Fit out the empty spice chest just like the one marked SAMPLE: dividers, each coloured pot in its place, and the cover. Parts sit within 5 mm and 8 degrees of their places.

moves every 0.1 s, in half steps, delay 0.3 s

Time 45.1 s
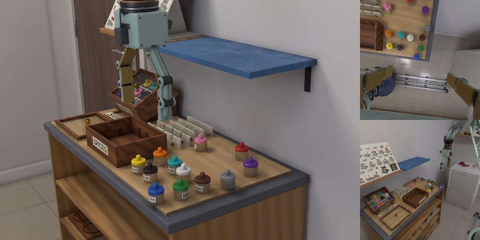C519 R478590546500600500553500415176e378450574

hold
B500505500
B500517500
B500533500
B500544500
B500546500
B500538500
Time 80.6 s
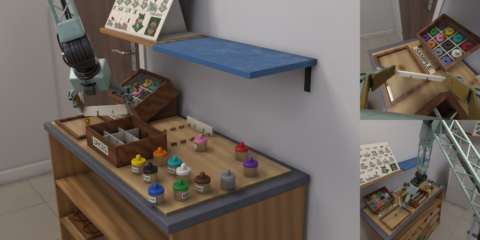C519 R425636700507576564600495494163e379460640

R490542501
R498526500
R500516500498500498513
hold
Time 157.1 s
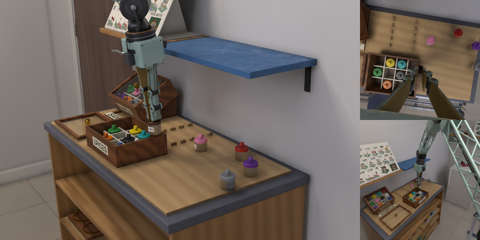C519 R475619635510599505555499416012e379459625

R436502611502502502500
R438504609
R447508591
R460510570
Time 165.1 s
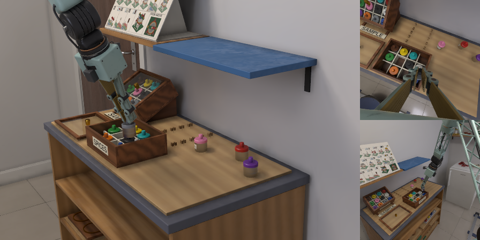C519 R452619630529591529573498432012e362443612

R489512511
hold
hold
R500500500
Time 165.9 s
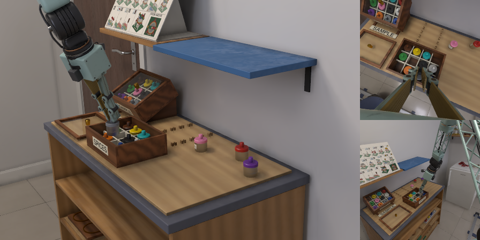C519 R443621637527591530574500433012e360442616

R500568498
R500570498
R500556500
R498538500498502500510
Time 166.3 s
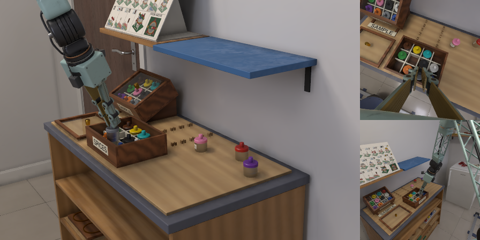C519 R443629637527591530574501433012e366447615

R498518500498502500508
hold
hold
hold
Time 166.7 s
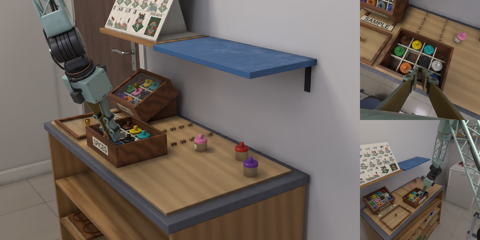C519 R443638637527591530574500432012e372452614

hold
R500474500
R506452500
R536454504504500496500
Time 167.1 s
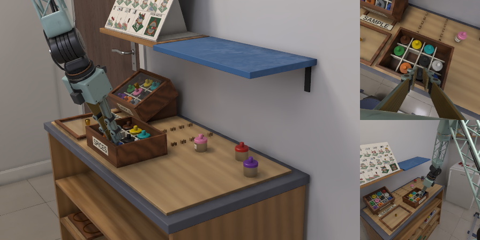C519 R443638637527591530573500432021e373453615

R576478508508498492500
R610494510512498491500
R624492510513500489511
R630496513513500487500
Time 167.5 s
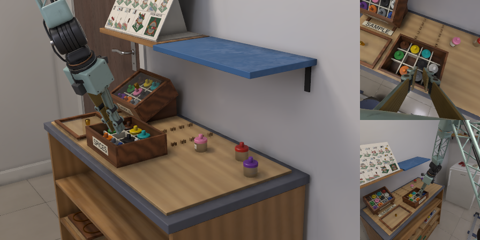C519 R448631637529590531573500432021e369449615

R632500513515500487500
R632502513515502485500
R632506513515502485500
R630510513513502483500
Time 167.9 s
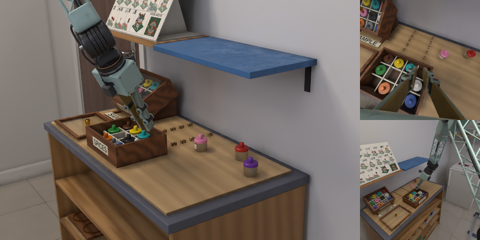C519 R475630640534585539575501433030e380460612

R628512510513502483500
R608514509513504483500
R584514506511504485500
R548512504
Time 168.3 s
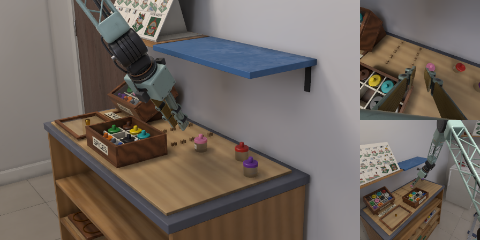C519 R499632642539580545575502433032e389471611

R520510503
R502506500
hold
hold
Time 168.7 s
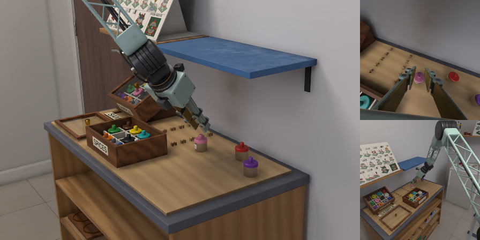C519 R513634643543575549574501433032e397483609

hold
R500516500
R500530500
R502530500
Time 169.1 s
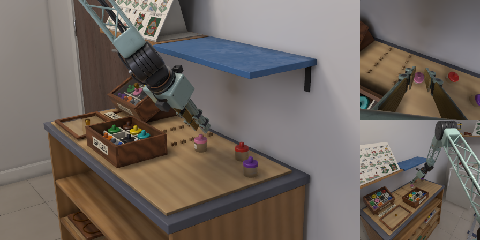C519 R513635643545574549574500432032e398483609

R502516500500500500468
hold
hold
R498500500
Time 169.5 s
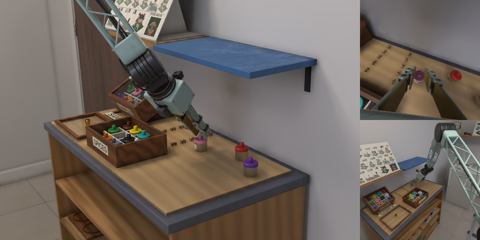C519 R513640643545574549574500432032e400486609

hold
hold
R500496500
R500482500
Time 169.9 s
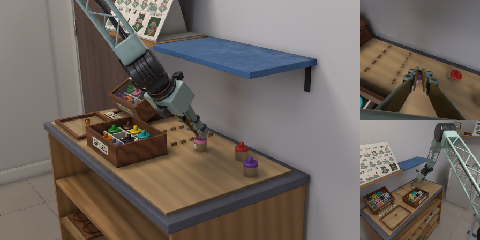C519 R513640643545574549574500432012e400486609

R494466502
R468452506500496500500
R435446515500492500500
R407442519502490502500
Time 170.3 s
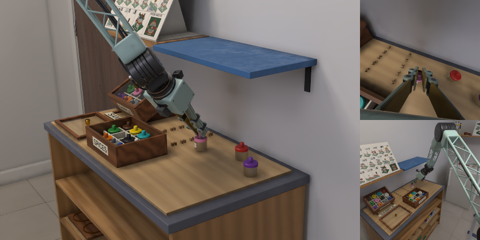C519 R513638643545574549574500432012e399486609

R395438525502488504500
R387442526502486504500
R383448526502484504500
R379464524502482504500
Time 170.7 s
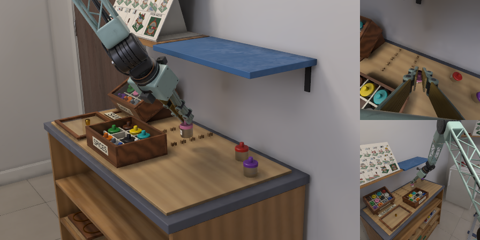C519 R499627646545574551576499435012e391473610

R375482522502480506500
R371500521502480504500
R373510522502480504500
R393514519500482504500
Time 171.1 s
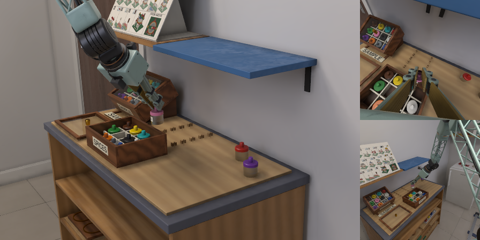C519 R474617651540574554582498442012e377457611

R417514516500486506500
R453514510500490506500
R484512503
R500510500
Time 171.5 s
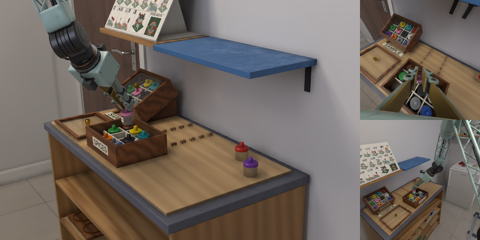C519 R450618655534574558587498451012e370450611

hold
hold
hold
R498524500
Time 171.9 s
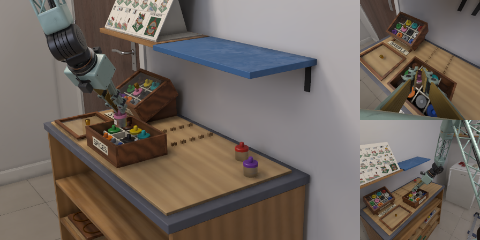C519 R447621655530575559589500454012e370451611

R498550500
R502570500
R500572498
R500556498
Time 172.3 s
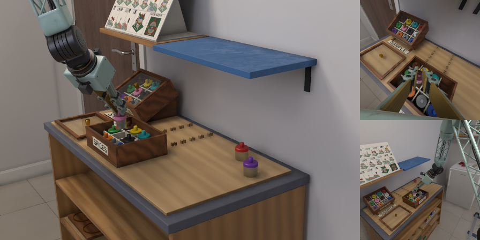C519 R446624655530575559589500454012e371452611

R500538500500500498510
R498516500498500500508
hold
hold
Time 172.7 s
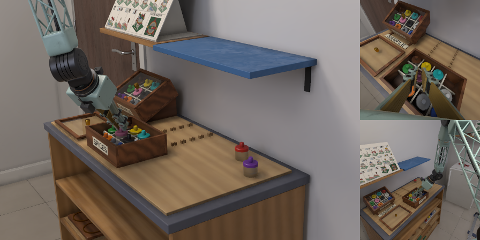C519 R447637655531574560589500454012e383463609

R500500500
R500502500500500500500
hold
hold
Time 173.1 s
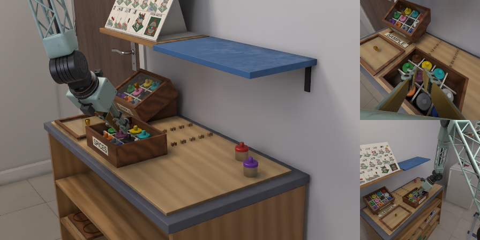C519 R447638655531575559589500454021e383463609

hold
hold
R500474500
R506452498
R531456482502500500500
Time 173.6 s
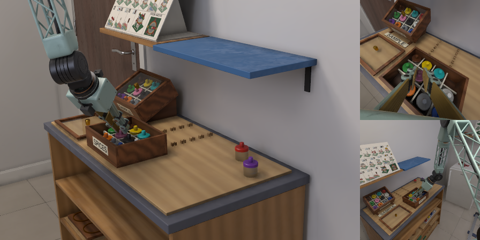C519 R446638655531574559589500454021e383464609

R564480463502498502500
R591496447504496504500
R601492441506494504511
R607496437506494504500
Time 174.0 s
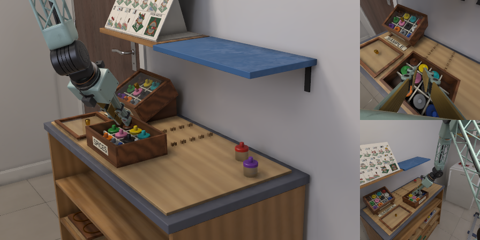C519 R451631653531574560589500454021e379459609

R607498437504496502500
R605498437504498500500
R605498437504498500500
R607498437504498500500
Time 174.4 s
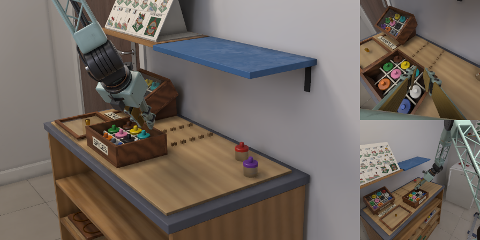C519 R474630639523574563591506459032e387471598

R607500437
R607502437502502496500
R607502437
R607504437502506492500
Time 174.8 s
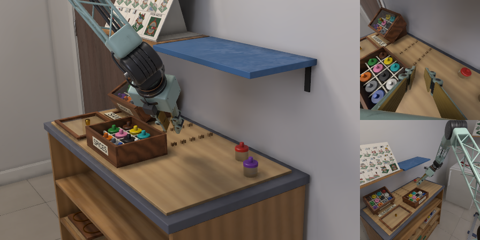C519 R493629627518573565592510463032e394482592

R605506435
R605508437503508488500
R607510437503510486500
R605510435503512486500
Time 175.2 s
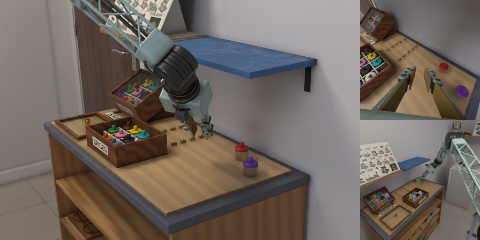C519 R515630613519573565592510463032e403501585

R603512437503512484500
R589516448503512484500
R568514461503512486500
R541514480
